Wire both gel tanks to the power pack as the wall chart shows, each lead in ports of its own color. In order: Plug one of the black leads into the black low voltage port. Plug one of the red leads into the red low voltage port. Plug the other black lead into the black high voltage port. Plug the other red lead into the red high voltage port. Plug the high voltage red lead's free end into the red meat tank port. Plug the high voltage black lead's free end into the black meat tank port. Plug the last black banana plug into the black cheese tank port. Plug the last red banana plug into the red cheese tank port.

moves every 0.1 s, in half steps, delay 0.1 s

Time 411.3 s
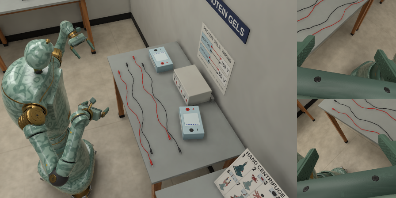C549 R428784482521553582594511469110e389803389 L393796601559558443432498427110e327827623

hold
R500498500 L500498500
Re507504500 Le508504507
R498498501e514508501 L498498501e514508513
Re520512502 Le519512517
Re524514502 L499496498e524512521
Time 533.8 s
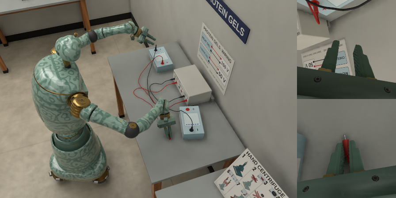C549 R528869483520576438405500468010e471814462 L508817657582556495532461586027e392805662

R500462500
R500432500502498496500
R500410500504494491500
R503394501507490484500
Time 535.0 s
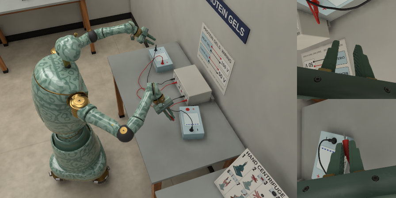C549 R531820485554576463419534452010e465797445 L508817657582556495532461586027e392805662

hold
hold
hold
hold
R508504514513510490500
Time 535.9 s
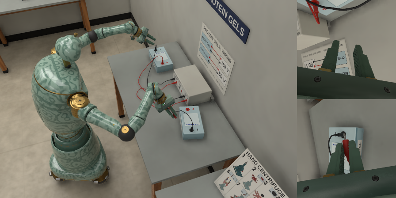C549 R536823493560575471420556479010e467799448 L508817657582556495532461586027e392805662

R533516550550530474500
R532516551552530477500
R531518549553528479500
R531518549556530482500
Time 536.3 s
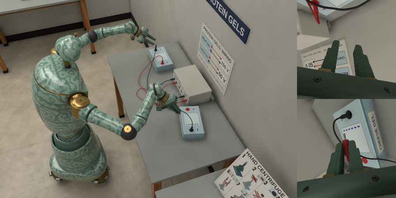C549 R544827504568572485431569521010e469804452 L508817657582556495532461586027e392805662

R531516549556528484500
R531514549555526487500
R529516550557526490500
R527518547559526494500
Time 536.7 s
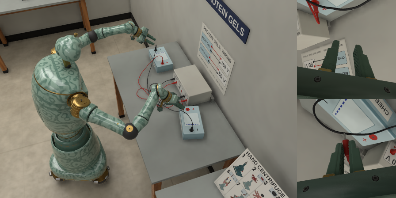C549 R550831515572569499446557561010e470809457 L508817657582556495532461586027e392805662

R525522543558526497500
R521526536555524499500
R518528531549520502500e499518505
R513526523544516505500
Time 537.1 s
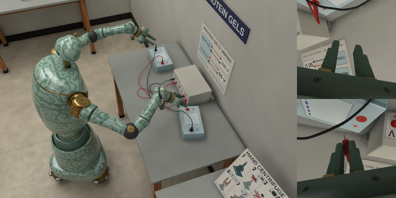C549 R555837524573567514460526588010e471814460 L508817657582556495532461586027e392805662

R508524518540514505500
R505520513533512504500
R504516511525510504500
R501508506513506502500
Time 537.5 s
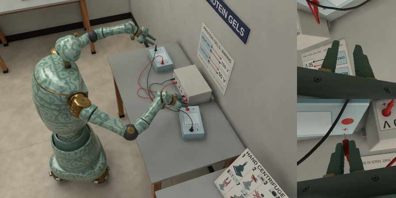C549 R557842527572565524468502595010e470817460 L508817657582556495532461586027e392805662

hold
R499498498
hold
hold
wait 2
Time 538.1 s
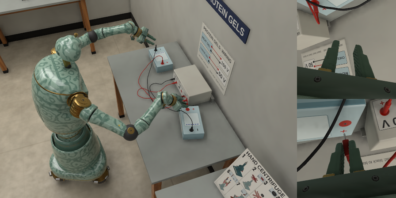C549 R557842527573565524469500595010e470817460 L508817657582556495532461586027e392805662

R507508505
R515518510502500499500
R512520509
R506518506
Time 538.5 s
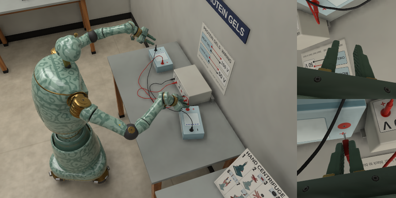C549 R560846529573564524469500595010e470819462 L508817657582556495532461586027e392805662

hold
R498502501
hold
hold
R499502498
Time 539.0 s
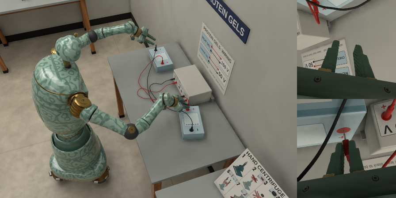C549 R560847529573564524469500595010e470820463 L508817657582556495532461586027e392805662

R498504501501500502500
R498508501
R500508500
R499510498
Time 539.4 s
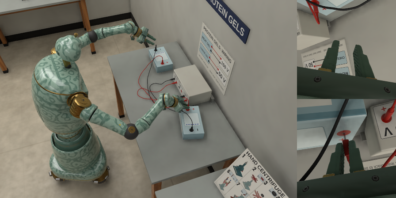C549 R560849529572565524469499595010e470820463 L508817657582556495532461586027e392805662

R499514498
R500518500
R500522500
R500526500
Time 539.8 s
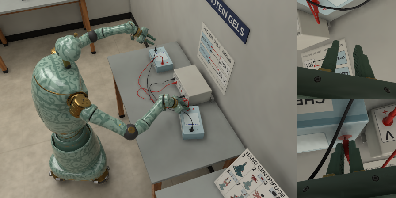C549 R560851529573564525469499595010e470821463 L507817657582556495532461586027e392805662

R500530500
R500528500
hold
hold
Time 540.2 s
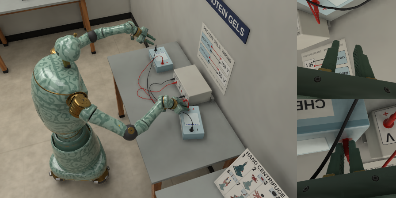C549 R560852529574563525469499595010e469822463 L507817657582556495532461586027e392805662

R500514500
R500506500
R500502500
R500498500
R500496500
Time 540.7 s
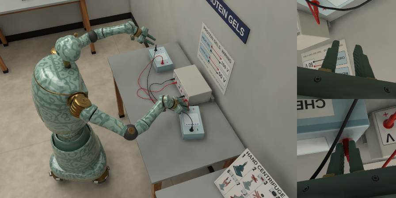C549 R560852529573564524469499595010e470822463 L508817657582556495532461586027e392805662

hold
hold
R500496500502500499517
hold
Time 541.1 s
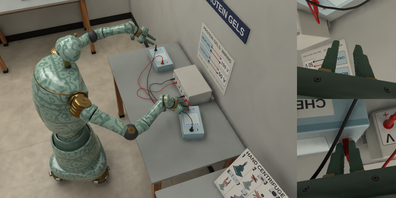C549 R560852529572565524469499595013e470821463 L508817657582556495532461586027e392805662

hold
hold
R491490496
R475474493497500499500
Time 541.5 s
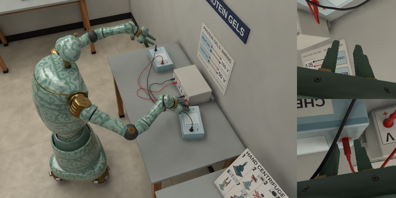C549 R559851529572564525469499595027e469821463 L508817657582556495532461586027e392805662

R461454488495496499500
R453438483492492498500
R448426481487488498500
R444416483480482498500e494452462
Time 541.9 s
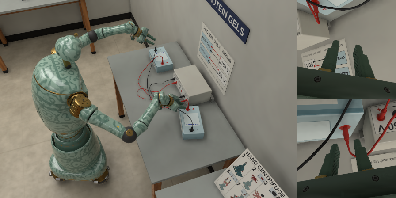C549 R550838526572565525464505593027e468816455 L508817657582556495532461586027e392805662

R444408483475478496500
R443408482475478496500
R446414482476480498540
R451420482477480497540
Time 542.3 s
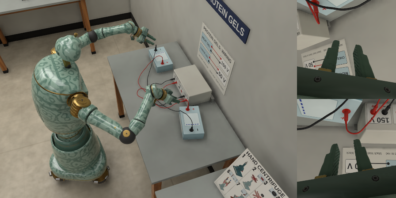C549 R538819522571567524450522584042e466806448 L508817657582556495532461586027e392805662

R457428485479482496538
R461438488482484497500
R472454491487488498500
R486478496
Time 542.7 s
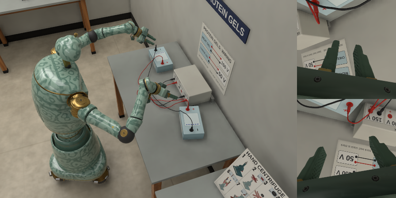C549 R530806519570568524442534574080e466800446 L508817657582556495532461586027e392805662

R497494499
hold
hold
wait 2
L473484502500500500540
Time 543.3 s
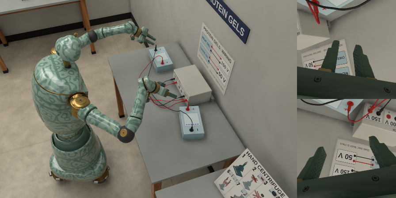C549 R530805519570568524441534573080e466800446 L508817657582556495532461586027e392805662

L446470506500500500540
L432464507500500500538
R497498499 L431464508
L437466506
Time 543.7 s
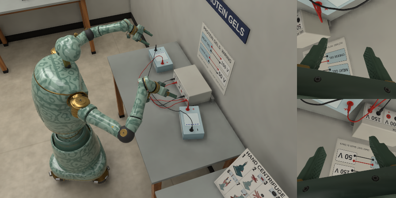C549 R530805519570568524441534573080e466800446 L496811658582556495532461586080e381803669

L445470504
L451474503
L460478502
L478486501
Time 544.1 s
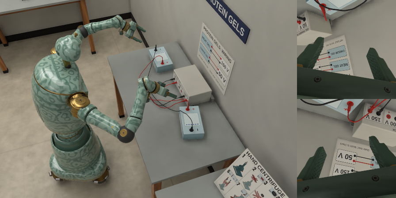C549 R530805519569568524441534573080e466800446 L485805659582557495532461586080e372801672

hold
hold
hold
hold
